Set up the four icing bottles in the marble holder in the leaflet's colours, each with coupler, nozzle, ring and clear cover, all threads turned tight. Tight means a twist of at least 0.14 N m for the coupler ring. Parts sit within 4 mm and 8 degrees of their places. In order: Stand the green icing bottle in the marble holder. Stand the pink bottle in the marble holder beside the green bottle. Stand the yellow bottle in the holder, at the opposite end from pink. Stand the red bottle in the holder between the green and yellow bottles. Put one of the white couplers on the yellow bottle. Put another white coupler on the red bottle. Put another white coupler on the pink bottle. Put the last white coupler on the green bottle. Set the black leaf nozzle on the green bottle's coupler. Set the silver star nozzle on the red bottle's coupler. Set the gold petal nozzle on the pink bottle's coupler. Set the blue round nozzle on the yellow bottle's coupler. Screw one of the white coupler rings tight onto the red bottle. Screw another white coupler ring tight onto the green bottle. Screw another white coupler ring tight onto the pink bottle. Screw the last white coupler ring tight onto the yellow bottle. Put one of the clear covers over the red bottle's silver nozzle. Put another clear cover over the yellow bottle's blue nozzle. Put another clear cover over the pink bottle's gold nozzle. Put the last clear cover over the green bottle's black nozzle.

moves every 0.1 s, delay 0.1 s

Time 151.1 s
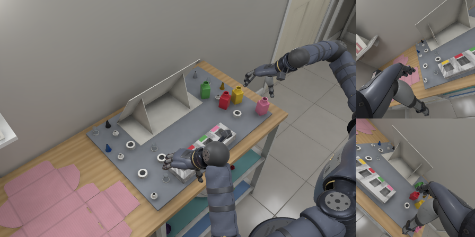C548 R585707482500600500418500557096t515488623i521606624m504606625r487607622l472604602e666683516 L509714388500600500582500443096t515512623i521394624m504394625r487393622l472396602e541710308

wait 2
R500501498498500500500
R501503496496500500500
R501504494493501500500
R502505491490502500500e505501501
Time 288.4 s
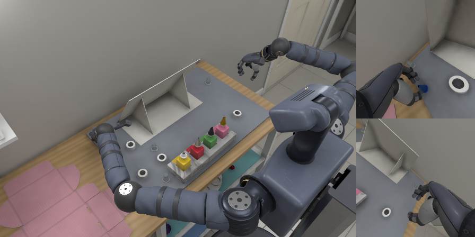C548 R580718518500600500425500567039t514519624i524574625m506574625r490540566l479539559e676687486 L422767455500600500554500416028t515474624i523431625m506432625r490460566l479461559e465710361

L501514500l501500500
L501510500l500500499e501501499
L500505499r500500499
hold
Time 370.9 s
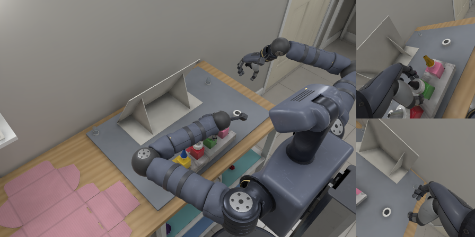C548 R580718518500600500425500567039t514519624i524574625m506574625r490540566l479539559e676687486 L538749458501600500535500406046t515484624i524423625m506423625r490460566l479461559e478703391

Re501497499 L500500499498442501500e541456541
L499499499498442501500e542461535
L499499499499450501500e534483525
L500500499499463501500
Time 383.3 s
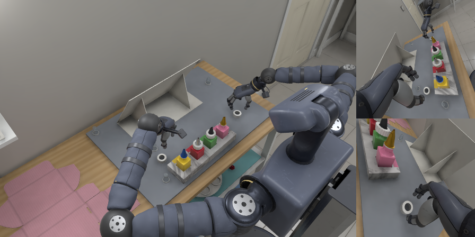C548 R577763512500600500400500509053t515513624i524581625m506581625r490540566l479539559e674693488 L490723427501600500472500404048t515485625i524422626m506422625r490459566l479461559e464691330

L460494475500473501500
L460494475499473500500
L461495475499474500500
L461495475500474501500e510498476
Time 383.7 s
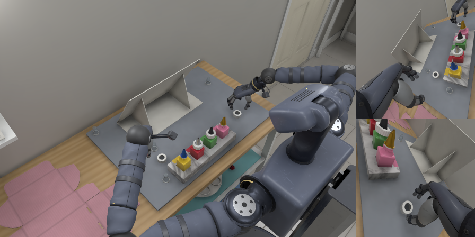C548 R577763512500600500400500509053t515513624i524581625m506581625r490540566l479539559e674693488 L473720415501600500513500401048t515485625i524422626m506422625r490459566l479461559e468691315

L461495475500474501500
L464495476500476500500
L468496479499479500500
L477497486499485500500
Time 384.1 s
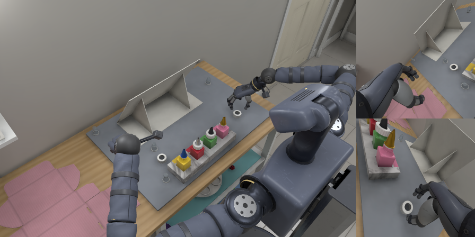C548 R577763512500600500400500509053t515513624i524581625m506581625r490540566l479539559e674693488 L456718404500600500549500413048t515485625i524422626m506422625r490459566l479461559e472692306

L486498492500491501500
R500500500 L494499496500495501500
hold
hold
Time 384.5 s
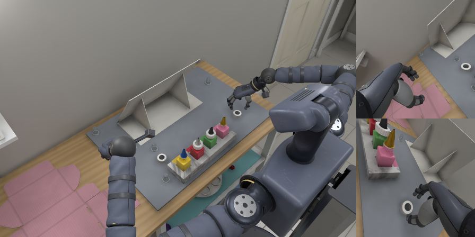C548 R577763512500600500400500509053t515513624i524581625m506581625r490540566l479539559e674693488 L451717401500600500560500420048t515485625i524422626m506422625r490459566l479461559e473692304

hold
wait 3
L500500501
hold
hold
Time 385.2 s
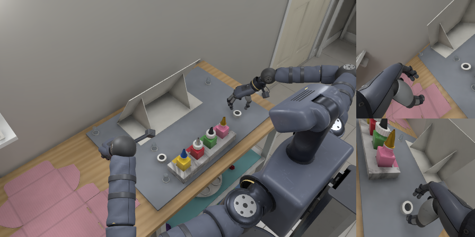C548 R577763512500600500400500509053t515513624i524581625m506581625r490540566l479539559e674693489 L451717401500600500560500420048t515485625i524422626m506422625r490459566l479461559e473692304

hold
R500505500t500503500i500499500m500499500
R500512500t500508500i500496500m500497500r500500498l500500499
R500519500t500503500i500499500m500499500r500500499l500501500
R500522500t500499500m500499500r500500501l500500501
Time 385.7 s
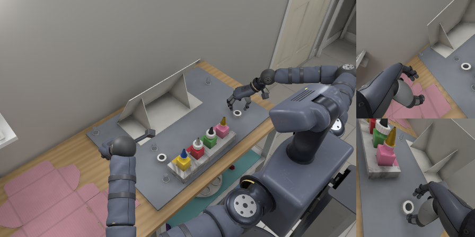C548 R577765512500600500400500509049t515516625i524579625m506580625r490540566l479539559e673693489 L451718401500600500560500420048t515485625i524422626m506422625r490459566l479461559e473692304

R501519500i500501500r500500501l500500501
R500514500
R500507500t500499500
hold
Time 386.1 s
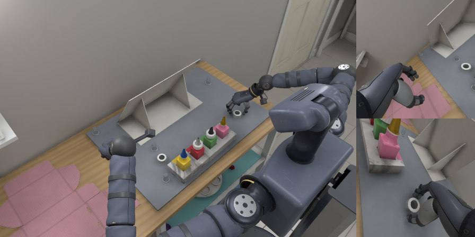C548 R577774512500600500400500509049t515515625i524579625m506579625r490540566l478539560e671695490 L451718401500600500560500420048t515485625i524422626m506422625r490459566l479461559e473692304

hold
hold
Rt500505500i500495500m500495500
hold
Rt500505500i500495500m500495500
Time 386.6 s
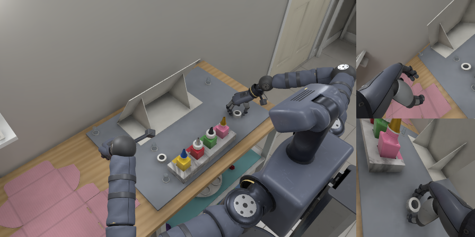C548 R577774512500600500400500509042t515518625i524576625m506575625r490540566l478539560e671695490 L451718401500600500560500420048t515485625i524422626m506422625r490459566l479461559e473692304

Rt500504500i500495500m500496500
Rt500504500i500495500m500496500
Rt500499500i500495500m500499500
Rt500506499i500497500m500498500
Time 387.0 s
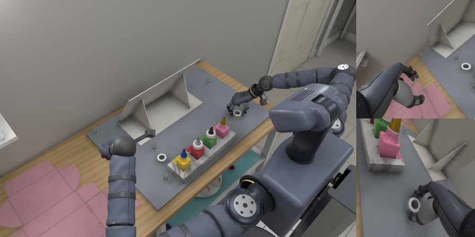C548 R577774512500600500400500509037t515520625i524571626m506572625r490540566l478539560e671695490 L451718401500600500560500420048t515485625i524422626m506422625r490459566l479461559e473692304

Rt501518496i499493498m500493498r500500497l501500498
Rt503528492i498489497m500489496l501500497
Rt503529491i498487496m500487495r500500497
R500497500i498485496m500485495r500500497l501500497
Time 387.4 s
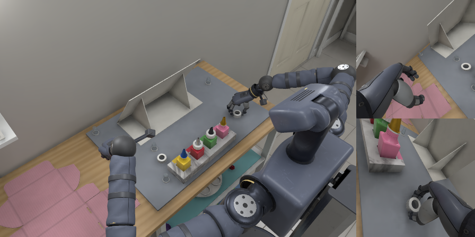C548 R577774512500600500400500509033t515523624i524571625m506572625r490540564l479539558e671695490 L451718401500600500560500420048t515485625i524422626m506422625r490459566l479461559e473692304

R500491500r500500497
R499479499500497500500t503528491r500500497l500500498
R499467497500491500500r500500497l500500498
R496458493500485500500
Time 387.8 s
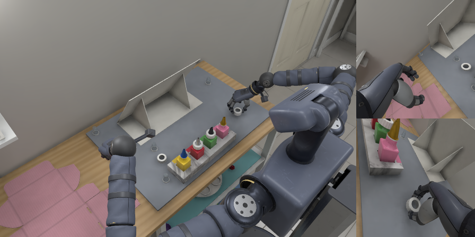C548 R577765512500600500400500502033t515523624i524571625m507571625r490540560l479539554e673694489 L451718401500600500560500420048t515485625i524422626m506422625r490459566l479461559e473692304

R492453487500481500500r500501498l500501498
R487454480500479500500
R482458473500478500500
R478464466499479499500r500501498l500501499
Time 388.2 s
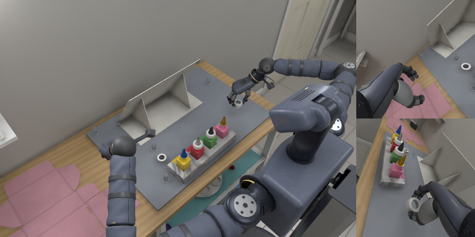C548 R573748505499600501403500476033t515523624i524571625m507571625r490541558l479540552e672692490 L451718401500600500560500420048t515485625i524422626m506422625r490459566l479461559e473692304

R475471462499481499500
R473476460500483500500e472485512
R473479458500484500500r499502499l500501499e471484511
R474483459499484500500e469484510
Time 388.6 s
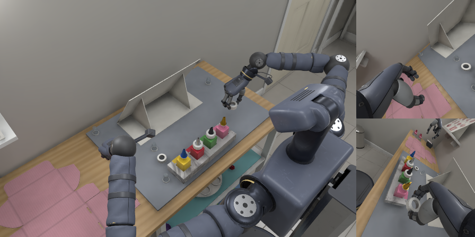C548 R561734486500600501415501447033t515523624i524571625m507571625r490542556l478541551e658684496 L451718401500600500560500420048t515485625i524422626m506422625r490459566l479461559e473692304

R476490463499483500500
R482498473500483500500 L500500500
R491505486500486500500
R497506495499491501500
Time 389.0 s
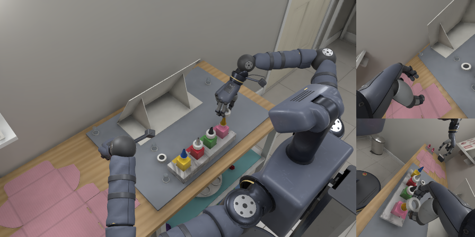C548 R553732474501600501429501430033t515523624i524571625m507571625r490543556l478542551e648681499 L451718401500600500560500420048t515485625i524422626m506422625r490459566l479461559e473692304

R500503499
hold
hold
hold
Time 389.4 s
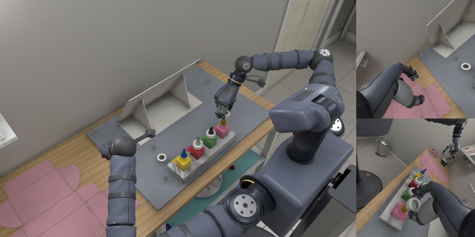C548 R553733473500600500433500426033t515523624i524571625m507571625r490543556l478542551e645682499 L451718401500600500560500420048t515485625i524422626m506422625r490459566l479461559e473692304

R500506500
R500511501
R501515501
R500517501499500500500
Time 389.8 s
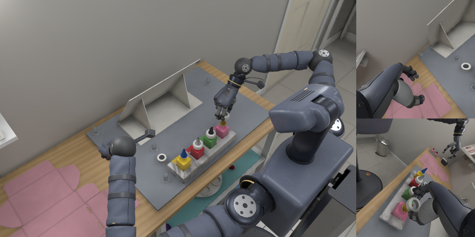C548 R553737473500600500433500426033t515523624i524571625m507571625r490543556l478542551e645683500 L451718401500600500560500420048t515485625i524422626m506422625r490459566l479461559e473692304

R500517500
R500516500
R500514500e499503501
R500512500e499499500
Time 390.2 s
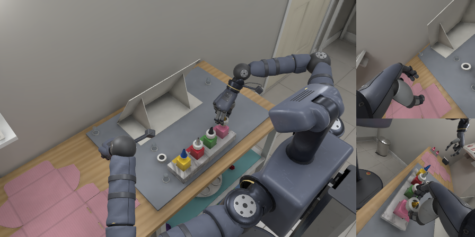C548 R553745473500600499433499426033t515523624i524571625m507571625r490543556l478542551e645686500 L451718401500600500560500420048t515485625i524422626m506422625r490459566l479461559e473692304

R500510500e499500500
R500507500e500505501
R500503500e500501500
Le500500501
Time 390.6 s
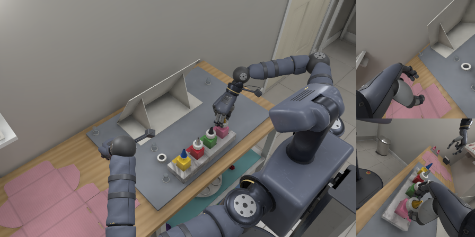C548 R553747473499600499433499426033t515523624i524570625m507571625r490543556l478542551e644686500 L451718401500600500560500420048t515485625i524422626m506422625r490459566l479461559e473692304

hold
hold
R500502500500510500500
R500502500500520500500
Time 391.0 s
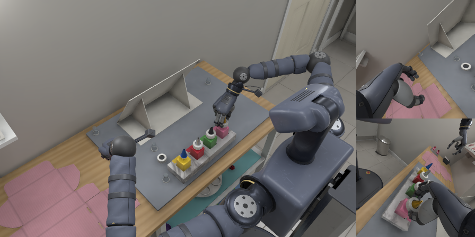C548 R553747473499600499431499427033t515523624i524570625m507571625r490543556l478542551e644686500 L451718401500600500560500420048t515485625i524422626m506422625r490459566l479461559e473692304

R501503500500527500500
R501503501500532500500e515488494
R501503501500534499500
R501503500500533499500
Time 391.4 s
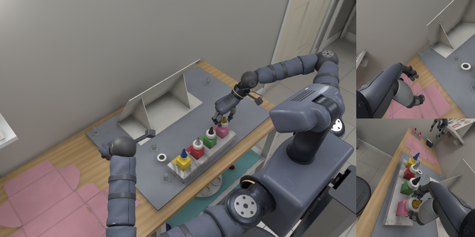C548 R553748473499600500405499468033t515523624i524570625m507571625r490543556l478542551e651681498 L451718401500600500560500420048t515485625i524422626m506422625r490459566l479461559e473691304

R501503500500533500500e505504499
R501503500500533500500e501517502
R501503500500536500500e494520505
R501503500500541500500
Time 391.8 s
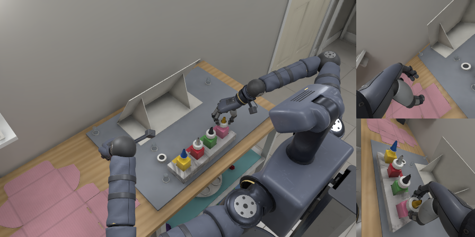C548 R553748473499600500401499511032t515523624i524570625m507571625r490543556l478542551e652684498 L451718401500600500560500420048t515485625i524422626m506422625r490459566l479461559e473692304

R500503500500545500500
R500503500500549499500
R500503501500553499500e437494507
R500503500500554499500
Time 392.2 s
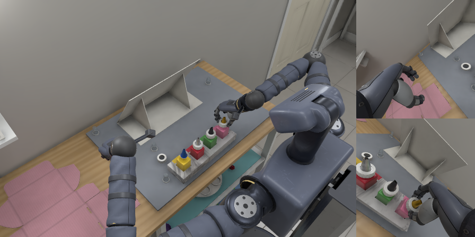C548 R553748473499600500431499572033t515523624i524570625m507571625r490543556l478542551e640686501 L451718401500600500560500420048t515485625i524422626m506422625r490459566l479461559e473692304

R501503500500554499500e433493496
R501503500500553499500e437478488
R501503500501549499500e447465483
R501503500501538499500e461468482
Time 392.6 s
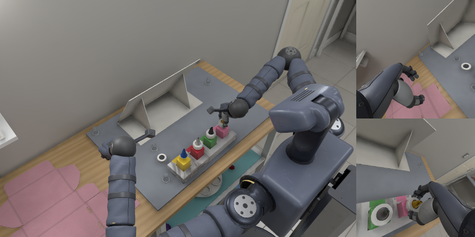C548 R553748473499600501511499599033t515523624i524570625m507571625r490543556l478542551e608676497 L451718401500600500560500420048t515485625i524422626m506422625r490459566l479461559e473692304

R501502500500526499500e476478486
R502502500499513499500
hold
R501502500
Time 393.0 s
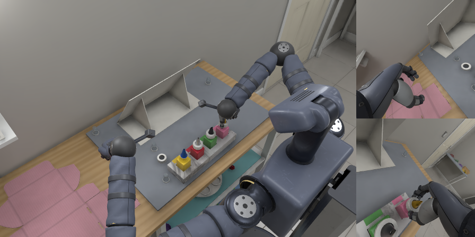C548 R553748473500600501534499594033t515523624i524570625m507571625r490543556l478542551e602670494 L451718401500600500560500420048t515485625i524422626m506422625r490459566l479461559e473692304

hold
Rt502519495i499490498m499490497
Rt500504499i500498499m500498499
R501502500499497500500t500499500i500501500m500501500
R501502500499488500500t500498500i500502500m500502500
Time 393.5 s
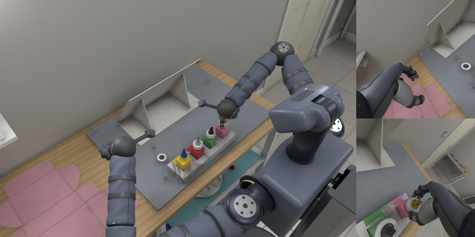C548 R553748473500600501533499594035t516522624i524571625m506572625r490543556l478542551e602670494 L451718401500600500560500420048t515485625i524422626m506422625r490459566l479461559e473692304

R501502500499477500500t500497500i500503500m500503500
R501501500500464500500t499495500i500505500m500505500r500500501l500500501e527495506
R501500500500453500500r500498504l500498504
R501499500500448500500m500502500r500499503l500499503e552499507
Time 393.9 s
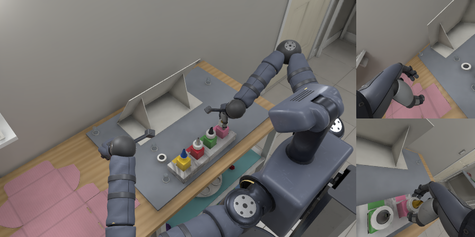C548 R553749473501600500491500600044t516517624i524576625m506576625r490543556l478542551e609670496 L451718401500600500560500420048t515485625i524422626m506422625r490459566l479461559e473692304

R501499500500448501500i499501500r500498506l501498505
R500499500500448501500t500501500l500500503e563508503
R500499501500449500500t500501500r500500504l500500502
R500499500500454500500r500500502l501500502e548506496
